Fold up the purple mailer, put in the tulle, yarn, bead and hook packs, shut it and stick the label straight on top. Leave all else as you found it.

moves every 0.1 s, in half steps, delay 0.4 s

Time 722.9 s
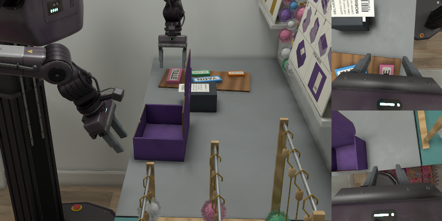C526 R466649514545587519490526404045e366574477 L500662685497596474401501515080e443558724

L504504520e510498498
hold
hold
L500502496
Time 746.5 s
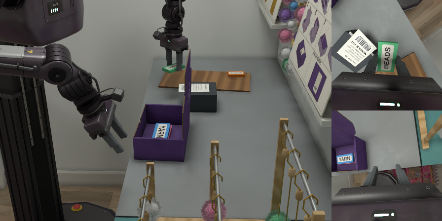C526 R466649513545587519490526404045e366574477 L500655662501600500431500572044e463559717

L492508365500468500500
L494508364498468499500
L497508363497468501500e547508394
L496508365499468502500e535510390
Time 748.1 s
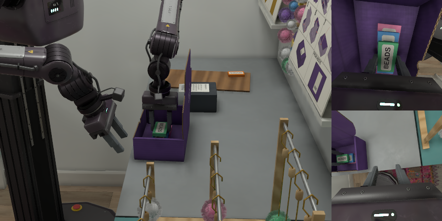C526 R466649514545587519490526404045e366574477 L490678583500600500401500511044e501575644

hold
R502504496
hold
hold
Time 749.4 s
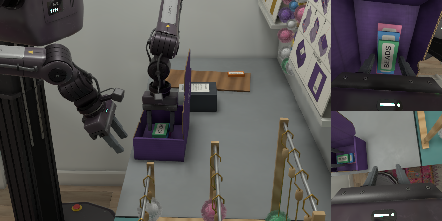C526 R466649513545587519490526404045e366574477 L490678583500600500401500512061e501575644

L502398510498496499503
L504410553495482496500
L504452597494468495500e491462640
L506478621492460494500
L506488627493458492500
L504492626493458492500
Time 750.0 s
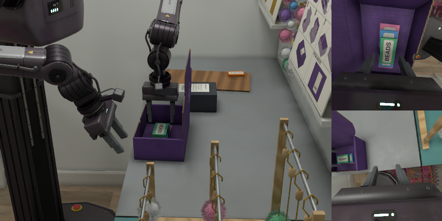C526 R467649513545587519490526404045e366574477 L490666584500600499401500510061e503569648

L504494626491460491500
L506494625491460491500
L513494626492458494500
L530500623492458494500
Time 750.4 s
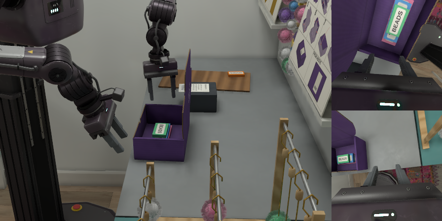C526 R466649514545587519490526404045e366574477 L492659609507600494402506482064e498564678

L548504616491460491500
L570512609493460492500e378484555
L583516600493462492500e415492530
L590520594492464494500e446496516
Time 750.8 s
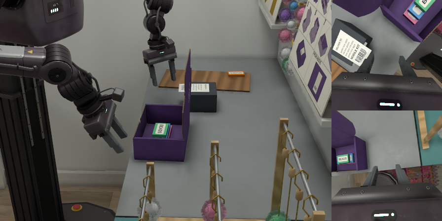C526 R466649513545587519490526404045e366574477 L493657638515598490413509452064e474561710

L591520597492466494500e464496510
L594518596493464492500e483498503
L590518594493464492500e497500501
L591518592493464492500e509504495
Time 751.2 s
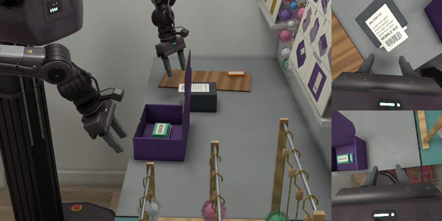C526 R466649513545587519490526404045e366574477 L507658663524596489432509427064e453558721

L591518592493464492500e522506491
L591518592493466492500
L592518595493466492500
L590520594495464493500
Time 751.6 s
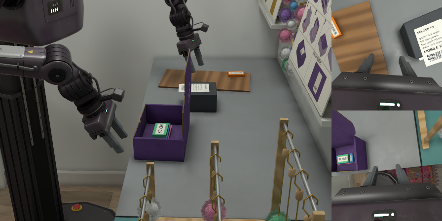C526 R466649513545587519490526404045e366574477 L528663684532594491454507411064e452559721

L585518587495466493500
L551510551495480496500
L518502513
hold
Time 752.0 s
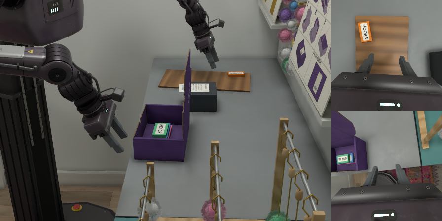C526 R466649513545587519490526404045e366574477 L548666706539592494480503402064e461560718

hold
hold
hold
L500504496
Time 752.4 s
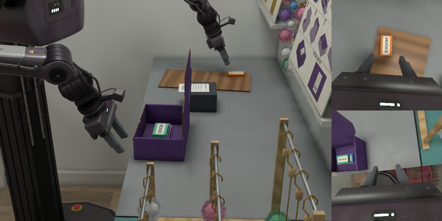C526 R467649513545587519490526404045e366574477 L560669719542591498495499400064e469562713

hold
hold
hold
hold
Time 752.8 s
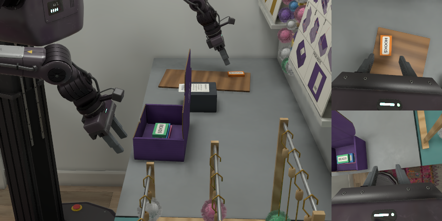C526 R466649513545587519490526404045e366574477 L560668718542591498495500400064e469562713

hold
L520524496500496500500
L537546498502494501500
L541554498502496501500
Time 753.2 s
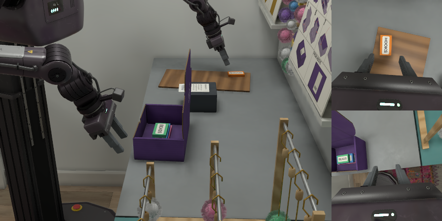C526 R466649513545587519490526404045e366574477 L559669718542591498495500400064e469562713

L534550499500496500500
L525542499
L517532497
L508516497
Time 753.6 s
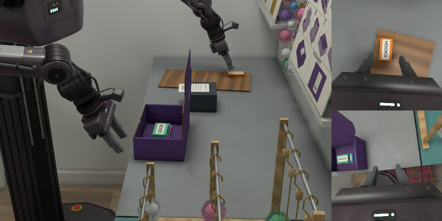C526 R466649513545587519490526404045e366574477 L565675718542591499498500400064e475564709

hold
L499500497
L500502496500500500470
hold
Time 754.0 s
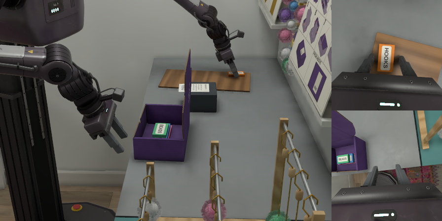C526 R466649513545587519490526404045e366574477 L570684718542591499499500400064e483572700

hold
hold
hold
hold
hold
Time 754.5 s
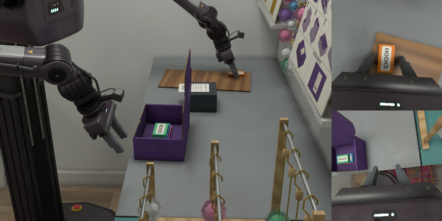C526 R466649513545587519490526404045e366574477 L570684718542591499499500400064e483573699

L499500497502500501494
hold
hold
hold
hold
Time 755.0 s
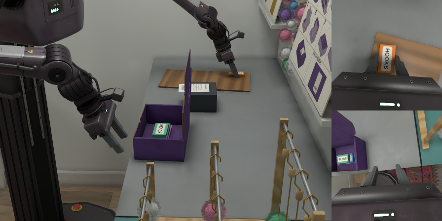C526 R466649513545587519490526404045e366574477 L570684718542591499499500400039e483573699

hold
L497496496
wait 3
L501446498
L497394496
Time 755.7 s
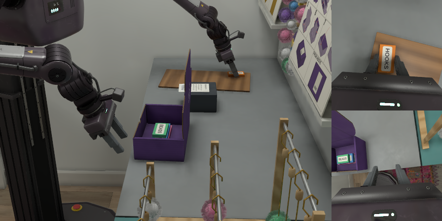C526 R466649513545587519490526404045e366574477 L570683718542591500499500400039e483572699

L488376488
L477390469
L457432437
L439476409
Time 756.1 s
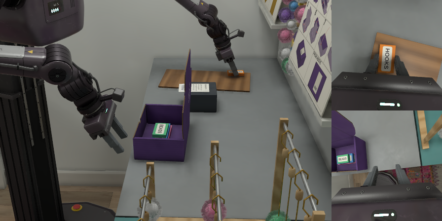C526 R467649513545587519490526404045e366574477 L570679718542591500499501400039e482569702

L430502396500500500500
L425510393
L425510393
L427510394
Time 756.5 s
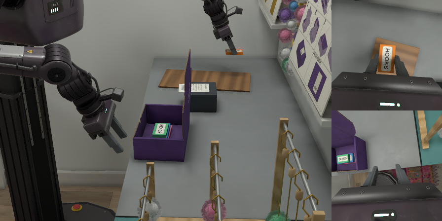C526 R466649513545587519490526404045e366574477 L564656712542591500499500400039e469560714

L429512395
L429510395
L427510394
L432510401
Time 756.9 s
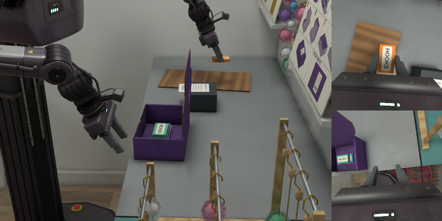C526 R466649513545587519490526404045e366574477 L548657689543590500499501400039e461559718

L458508440
L488504479
hold
hold
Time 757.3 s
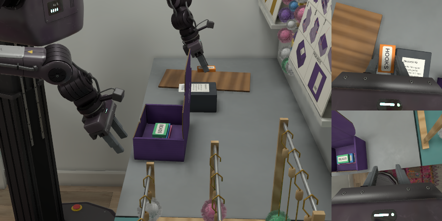C526 R466649513545587519490526404045e366574477 L531658667543590500499500400039e463560717

hold
hold
L503502495
hold
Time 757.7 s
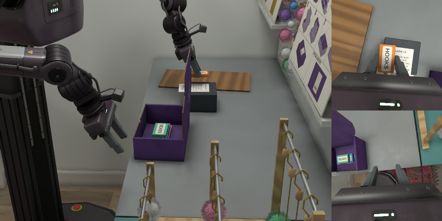C526 R466649513545587519490526404045e366574477 L526659659542591500499500400039e466560715

hold
hold
R501500498 L502498496
R501490498e503486499 L502488496e481482511
